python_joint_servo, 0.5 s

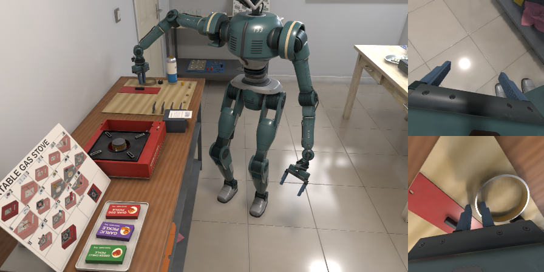R joints 61 103 -109 69 119 -51 -132, 155 -716 832, 0 1 -100, -100 8 0, 21. L joints -11 18 -1 35 -64 25 -121, 224 370 468, 51 -17 -84, -35 -94 -2, 110. Torso joints 431. Base. Camera 1561 669 1618, -71 -46 -53, -54 84 -1
right.servo_j([1.065, 1.796, -1.897, 1.196, 2.072, -0.886, -2.295])
right.gripper.move(0.021)
left.servo_j([-0.198, 0.322, -0.022, 0.618, -1.124, 0.428, -2.118])
left.gripper.move(0.110)
torso.move(0.431)
base.move(0.000, 0.000, 0.000)

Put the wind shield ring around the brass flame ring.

right.servo_j([1.064, 1.792, -1.909, 1.196, 2.079, -0.871, -2.302])
right.gripper.move(0.000)
